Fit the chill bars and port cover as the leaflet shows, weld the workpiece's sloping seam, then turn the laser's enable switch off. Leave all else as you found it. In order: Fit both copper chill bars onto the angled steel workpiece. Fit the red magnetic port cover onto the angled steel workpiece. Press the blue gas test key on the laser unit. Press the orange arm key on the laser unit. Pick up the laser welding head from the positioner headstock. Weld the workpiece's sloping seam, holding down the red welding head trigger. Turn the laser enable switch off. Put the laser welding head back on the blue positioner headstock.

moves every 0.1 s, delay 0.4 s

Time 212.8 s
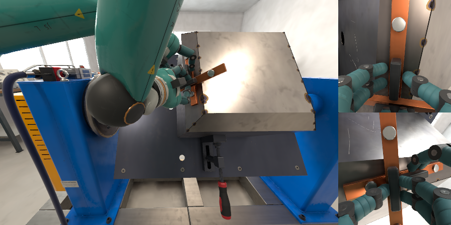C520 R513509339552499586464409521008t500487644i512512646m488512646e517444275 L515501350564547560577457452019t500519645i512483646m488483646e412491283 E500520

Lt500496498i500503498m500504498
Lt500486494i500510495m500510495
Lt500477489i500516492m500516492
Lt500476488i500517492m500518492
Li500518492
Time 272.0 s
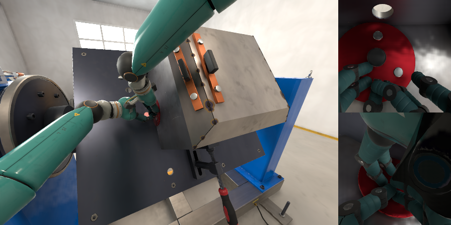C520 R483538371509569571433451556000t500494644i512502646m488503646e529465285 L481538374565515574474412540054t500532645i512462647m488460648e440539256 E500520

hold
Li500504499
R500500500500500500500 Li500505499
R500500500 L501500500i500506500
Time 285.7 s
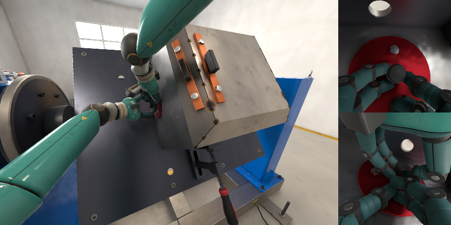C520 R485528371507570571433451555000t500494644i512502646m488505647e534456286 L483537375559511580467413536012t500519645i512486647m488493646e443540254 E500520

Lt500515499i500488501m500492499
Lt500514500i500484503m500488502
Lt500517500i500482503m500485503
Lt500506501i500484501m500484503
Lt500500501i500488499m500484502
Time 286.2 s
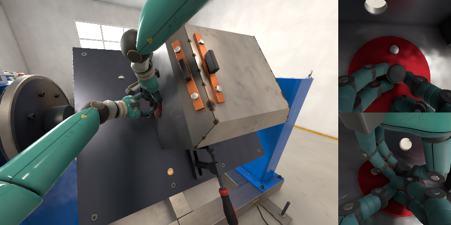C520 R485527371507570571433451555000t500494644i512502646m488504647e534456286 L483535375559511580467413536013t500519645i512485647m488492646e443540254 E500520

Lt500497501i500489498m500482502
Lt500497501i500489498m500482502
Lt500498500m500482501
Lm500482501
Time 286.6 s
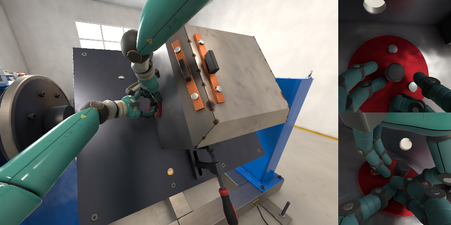C520 R485527371507570571433451555000t500494644i512502646m488505647e534456286 L482535375559510580467413535046t500535644i512466649m488479647e443540254 E500520

Lm500482501
L504504500499501501500m500482501
Lm500482501
Lm500482501
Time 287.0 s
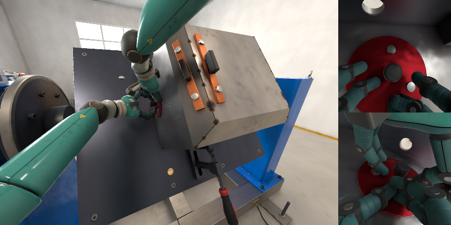C520 R485527371507570571433451555000t500494644i512502646m488505647e534456286 L482535375559510580466413535052t500532645i512453647m488472647e443540254 E500520

L505503500m500482501
Lm500482500
L503503499m500482500
L499504499m500482500
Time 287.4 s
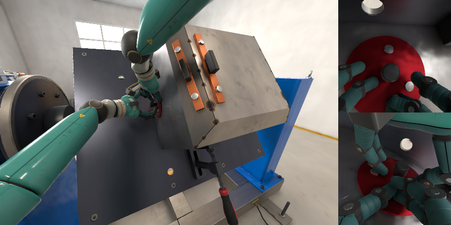C520 R485527371507570571433451555000t500494644i512502646m488505647e534456286 L482535375559510580467413535054t500531645i512451647m488469647e443540255 E500520

L497505500m500482499
L497505503m500483498
L498504505m500494498
Lm500502500
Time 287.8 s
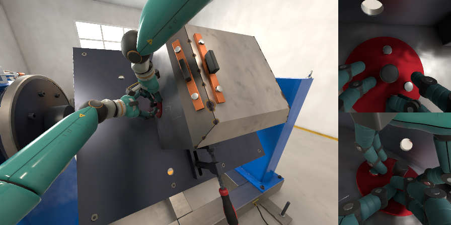C520 R485527371507570571433451555000t500494644i512502646m488504647e534456286 L481535375559510580467412535056t500531645i512451647m488464647e443540255 E500520

Lt500501500m500506500
Lm500505501
Lm500503500
Lm500502500
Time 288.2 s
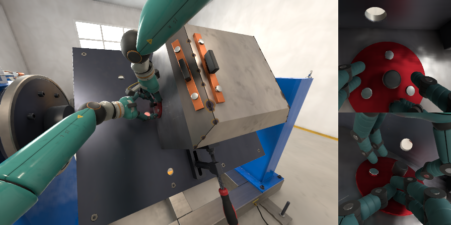C520 R485527371507570571433451555000t500494644i512502646m488504647e534456286 L480536376559511580467413536066t500531645i512451647m488444646e442540255 E500520

hold
L502501501
hold
hold
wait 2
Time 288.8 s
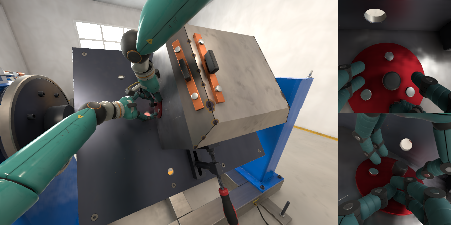C520 R485527371507570571433451555000t500494644i512502646m488504647e534456286 L480537376559511580467413536064t500532645i512451647m488450646e441540255 E500520

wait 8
Li500489499m500492500
hold
Li500490500m500492501
Li500493500m500494500
Li500495500m500494500
Lm500493500
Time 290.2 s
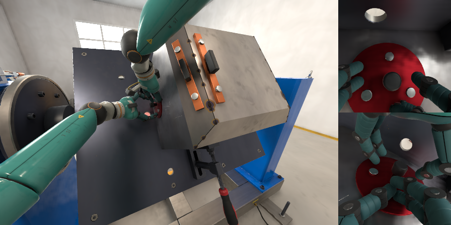C520 R485527371507570571433451555000t500494644i512502646m488504647e534456286 L480537376559511580467413536068t500532645i512446647m488447647e442540256 E500520

Lm500494500
Lm500494500
Lm500493499
Lm500493499
Lm500493498
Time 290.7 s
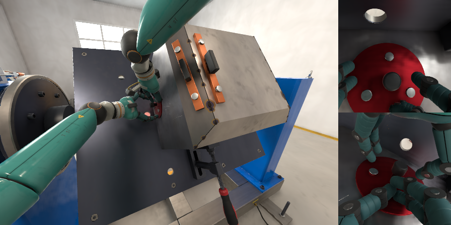C520 R485527371507570571433451555000t500494644i512502646m488504647e534456286 L480537376559511580467413536078t500532645i512437647m488437647e442540256 E500520

Lm500499500
Lm500502500
Lm500503501
R497498501
R476498492
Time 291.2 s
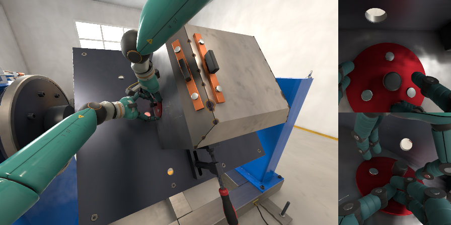C520 R485527371507570571433451555000t500494644i512502646m488505647e534456286 L480537376559511580467413536083t500532645i512436647m488428646e442540256 E500520

R465494481 Lm500501500
R473485474 Lm500505501
R489482480 Lm500508502
R499491490 Lm500511502
Lm500512503
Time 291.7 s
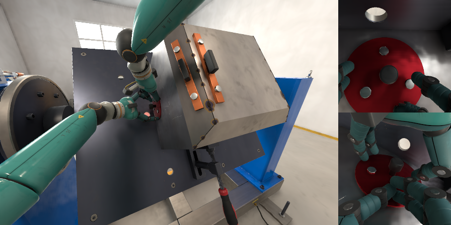C520 R481526370508569572433451556000t500494644i512502646m488503647e530457285 L480537376559511580468413536082t500532645i512436647m488428646e441540255 E500520

L500500501m500512503
R499499501 Lm500511504
hold
Lm500506503
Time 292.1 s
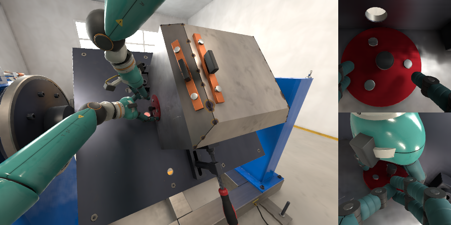C520 R474521362508569572433451556000t500494644i512502646m488503646e527452283 L480537376560511580468413536081t500532645i512436647m488430646e441540256 E500520

L496500501501503498500m500503502
L487502500503509495500m500501500
L486502500503510495500m500497498
L496501501502505497500
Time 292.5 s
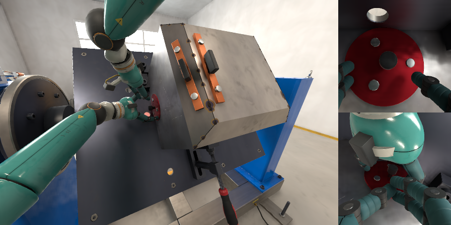C520 R474521362509569572433451556000t500494644i512502646m488503646e527452283 L480537376560511579468413537080t500532645i512436647m488434648e441540255 E500520

L505497503i500504501
Li500507502
Li500510503
Li500513503
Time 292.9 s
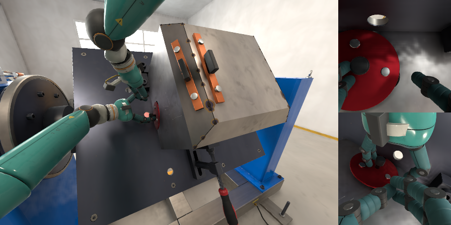C520 R474521362509569571433451556000t500494644i512502646m488503646e527452282 L476538376568507573467413538081t500532645i512433646m488435648e437538258 E500520

Li500513503m500498500
Li500510502
Li500505501m500498500
L499499500i500497499m500501500
